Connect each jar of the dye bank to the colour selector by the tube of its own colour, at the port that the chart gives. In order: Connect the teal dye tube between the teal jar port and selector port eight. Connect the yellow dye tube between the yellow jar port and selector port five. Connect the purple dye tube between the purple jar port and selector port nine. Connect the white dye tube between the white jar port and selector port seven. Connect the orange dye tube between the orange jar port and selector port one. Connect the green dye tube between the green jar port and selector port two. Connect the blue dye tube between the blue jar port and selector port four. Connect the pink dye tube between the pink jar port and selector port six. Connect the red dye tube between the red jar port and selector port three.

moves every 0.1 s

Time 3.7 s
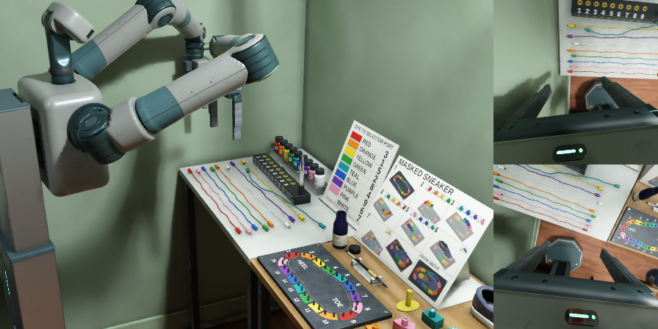C523 R480665705500600500554500416128e501586624 L450674814500600500554500416128e426573739

R499499500 L499499500
R499497500 L499498499
R499493500e501496502 L499493499e502497503
R498486500e501488502 L498486499e501490503
R498479499e501481501 L498479500e501482503
R498473499e500477501 L498473500e501479503
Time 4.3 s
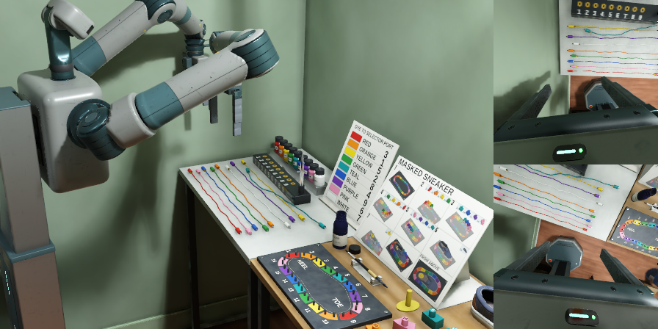C523 R480661705500600500554500416128e501583624 L450670814500600500554500416128e425569739

R499469499e500475501 L499469500e501477502
R499469500e500475501 L499469500e501477501
R499472500e501477502 L499472500e501477502
R499474500e501477502 L499474500e501478503
R499476500e501478502 L499476500e502478503
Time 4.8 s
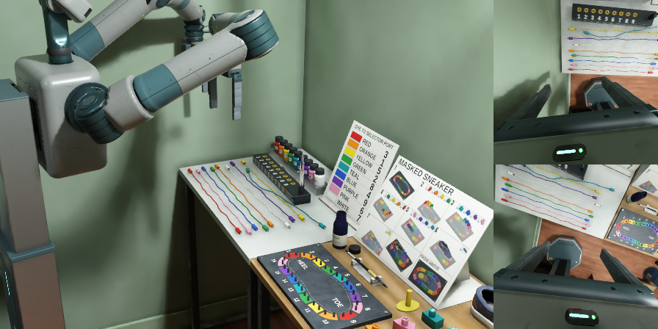C523 R480648705500600500554500416128e500571623 L450658814500600500554500416128e425558739

R498475500e501477502 L498475500e502478503
R498475500e501477502 L498475499e502478503
R498474500e501477502 L498474499e502478502
R499474500e501477502 L498474499e502478502
R499473500e501476502 L499473500e502478503
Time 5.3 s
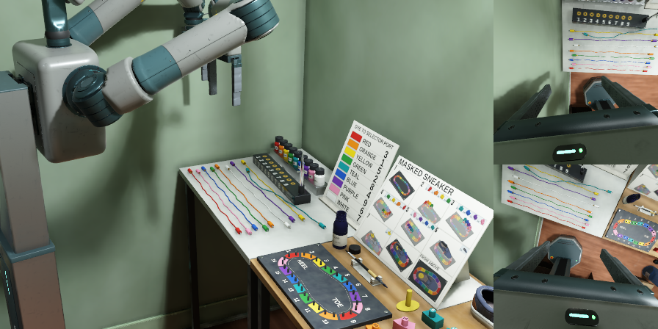C523 R480637705500600500554500416128e500560623 L450646814500600500554500416128e425546738

R499474499e501476502 L499473500e502477503
R498473499e501476502 L499474500e502477503
R498473500e501476502 L498473500e501477503
R498474500e501477502 L498475500e501478503
R499479500e501479502 L498479500e502480504
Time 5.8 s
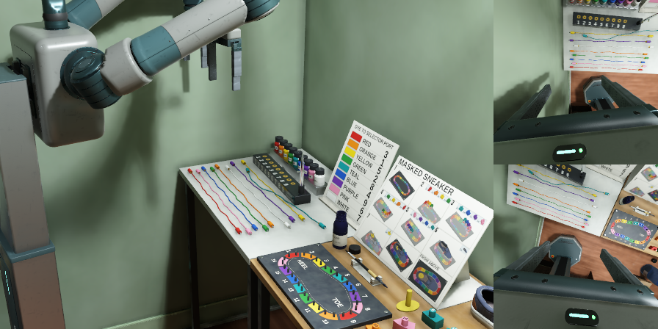C523 R480625705500600500554500416128e500548623 L450635814500600500554500416128e425535738

R499486500e502484502 L499486500e503486504
L499493499
hold
hold
R498498499
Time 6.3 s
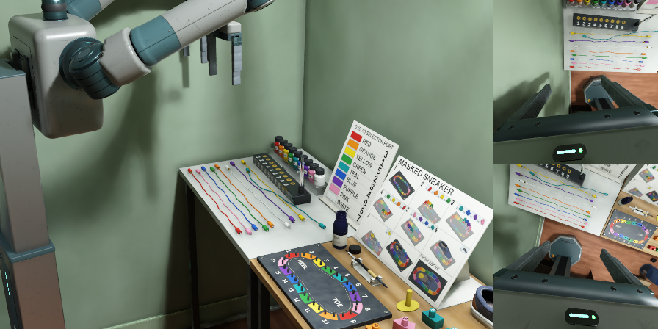C523 R480622705500600500554500416128e501544624 L450632814500600500554500416128e426530739

hold
hold
R499499499500501500460 L505502503501503499460
R499501499500502501460 L515508507502506499460
R500503499500504503460 L531517512503511499460
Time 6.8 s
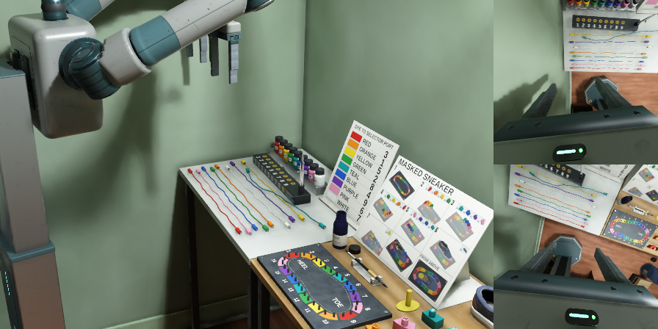C523 R480622705500600500553500415088e501544623 L452632815501600501552501414088e426531739

R500505499500505505460 L544524517504516499460e515531520
R501506499501507506460 L553530520506519498460e516536523
R500507498501507507473 L557534521507520497473e519544520
R499508497501508508500 L557537521508521497500e521552516
R499508497501509508500 L556538520509521497500e521557515
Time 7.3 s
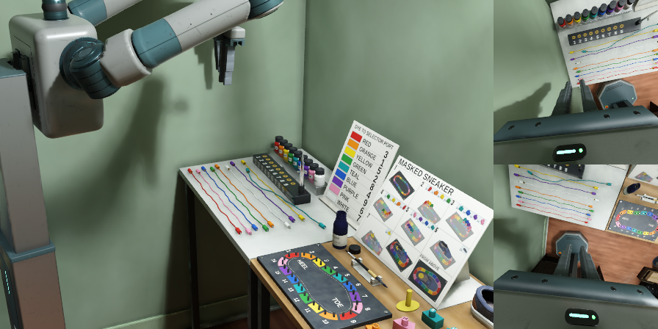C523 R481625705490599501544506411021e503548621 L475646824504600508526507404021e434548747

R499509497501510508500 L554541520511520496500e520560513
R499509498501510509500 L552543521512520496500
R500510498501511510500 L549546523513519496500
R500510498501511511500 L547548525515519497500
R500512497501513511500 L543551527517519498500
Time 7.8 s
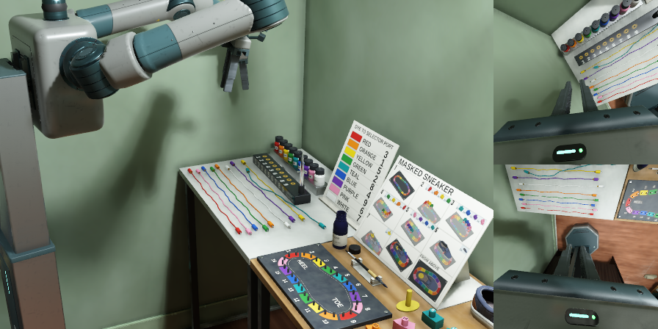C523 R481630703476597505528512405021e506555616 L499666833512597523497524403021e440573753

R500512498502514512500 L539552528519519498500
R500513497502514512500 L532550528520519498500
R499513498503515513500 L526547527521518499500
R499513498502515513500 L520543526522518500500
R499512498502515512500 L517539523523518500500
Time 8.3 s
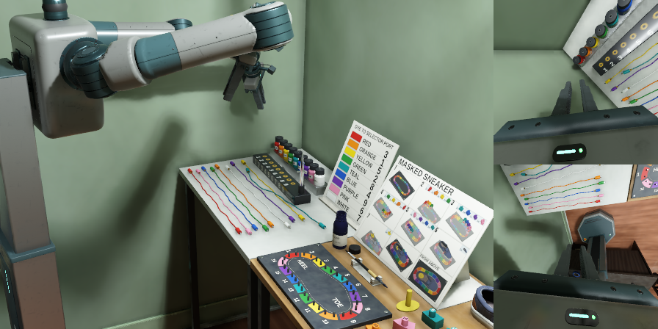C523 R482636703460590516503518402021e509565607 L513688846521586546471550419021e440602759

R501511498502514511500e503519484 L514534520523519500500
R501511499502514511500e502518484 L512529517522519501500
R501511500502514511500e502519485 L510524513521519502500
R500511500502514511500e501519484 L509521509520520502500
R501511500502513510500 L509517505520521503500
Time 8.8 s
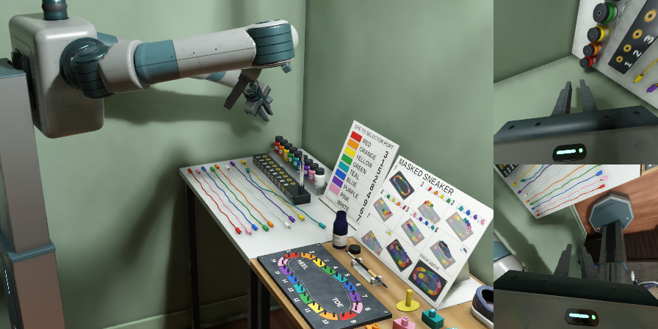C523 R483642702450582528478520404021e509573599 L520702853535570563449570450021e435622760

R501511499502513510500 L508514503519521503500
R502510500502513509500 L509511499519521504500
R501509500502513509500 L508509496518521504500
R501509500501512508500 L507508493517521505500
R501509500501512508500 L507506492516521506500
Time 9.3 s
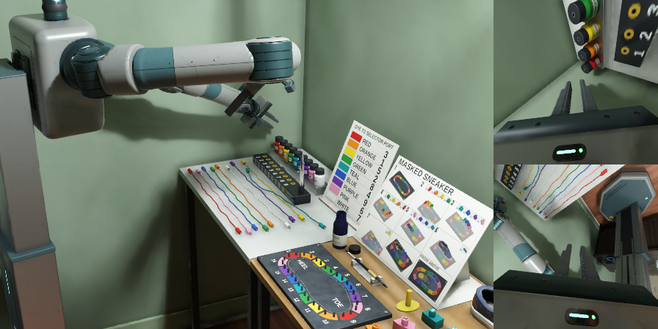C523 R484647702445573541457517411021e509581591 L526709853552554566434575490021e431634759

R502509500501512508500 L507504490516522506500
R502510500501512508500 L506503489516522506500
R502510500501511507500 L506503487516522507500
R502509500501511507500 L506502486516522507500e489515505
R502509500500511506500 L505501486515521508500e489514505
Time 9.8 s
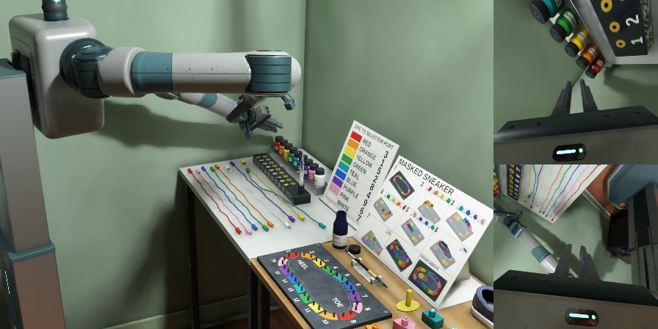C523 R486651702445566552440512421021e508587585 L531712848567545559430564531021e429639759

R501509500500511506500 L504501485515521508500e491512504
R501509500500510506500 L503501485515521508500
R502509500501510506500 L502500485516521508500
R503509500500510507500 L501500485516521508500
R503509500500511506500 L501499484516521508500
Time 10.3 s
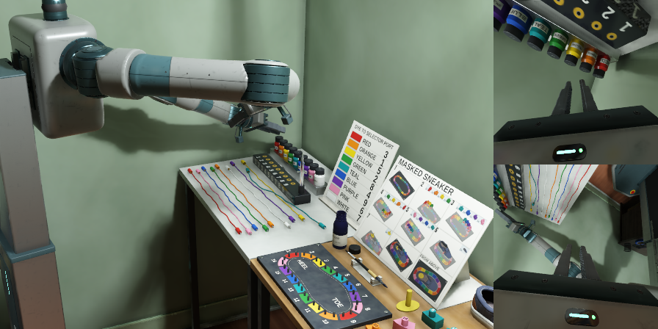C523 R488656701448560560427505432021e506591580 L533713841579542545439543567021e427643758

R503509500500511506500 L500499485516521508500
R501509500500510506500 L498499486517520508500
R501509500500510506500 L497499486517520507500
R502509500500510505500 L497498486517520507500
R503509500500510505500 L496498487517520507500
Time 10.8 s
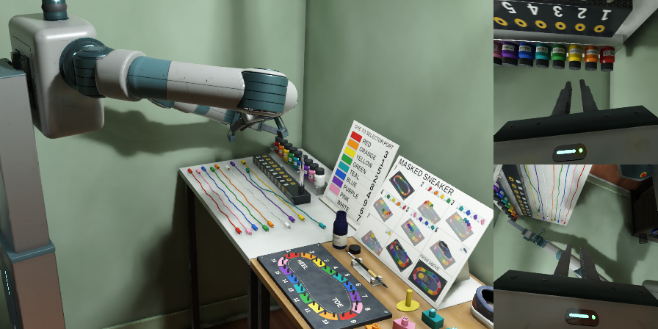C523 R489660701453556568417498444021e505595576 L534713835585543530460516590021e425646758

R502509500499510505500e498505495 L495498487517520507500
R502509499499510506500e499504498 L494498488518520507500
R502509499499510505500 L493497488518520507500
R503508499500510505500 L493497489518520507500
R502508499500509505500 L492497489518520506500
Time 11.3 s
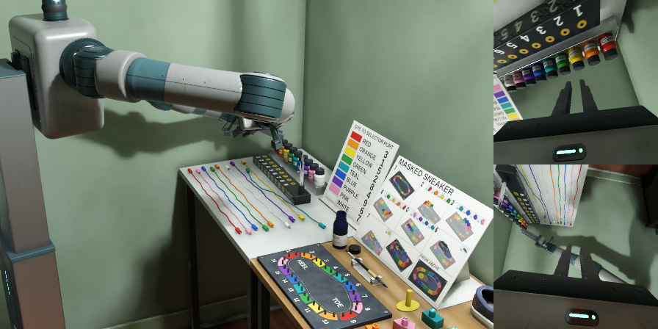C523 R491665701459553575410490458021e503597573 L532713830587546515490486598021e424647758

R502509499500509505500 L491497490518520506500
R502508500499509505500 L490497490517520505500
R503509499499510505500 L490496492518520505500
R503508499499510505500 L489496492518520505500
R503509499500510505500 L488496492518520505500
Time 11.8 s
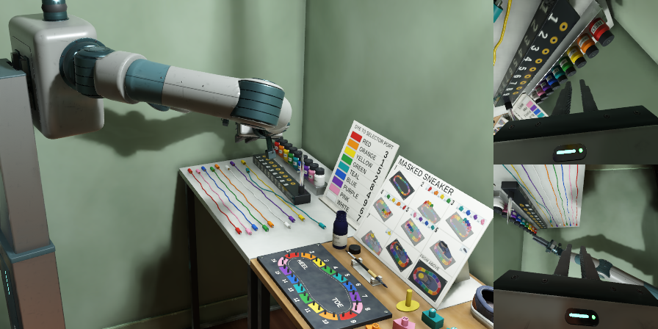C523 R493669701466550580406482472021e502599570 L529713826586552502522459589021e423648760

R502508499500510505500 L488495491518520505500
R502509499499510505500 L487495492518521505500
R502508499499510505500 L487495492518521504500
R503508499499510505500 L486495494517521504500
R503508498499510505500 L486495494517521504500
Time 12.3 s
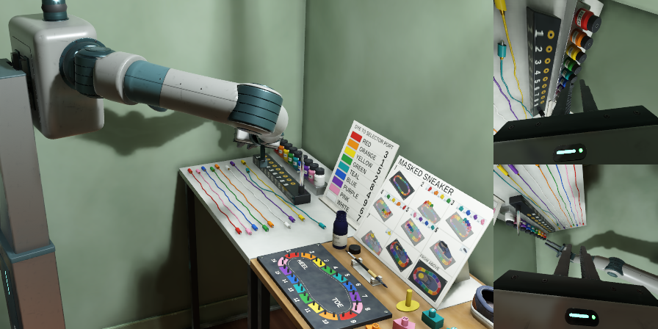C523 R495673700475549584404474487021e501602568 L524711823580559491551440562021e422649761

R503508498499510505500 L486495495517521504500
R503508498500510505500 L485495494517521503500
R503508498500510504500 L485495494517521503500
R503508498499510504500 L484495494517521503500e499495506
R503508498499510505500 L484495494517521504500e500495506
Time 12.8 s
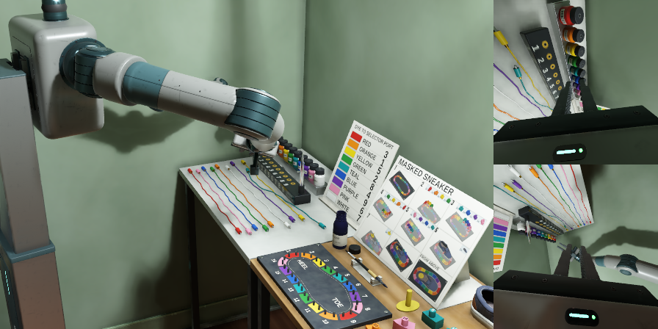C523 R497678699485548587406467502021e500604567 L518709820573567483569432525021e421649762

R503508498499510505500 L484496495516522504500e498494506
R503508497499510505500 L484497494516522504500
R503508497499510505500 L483496495516522503500
R504508497499511505500 L483496494516522504500
R504509496499511505500 L483497494515522504500
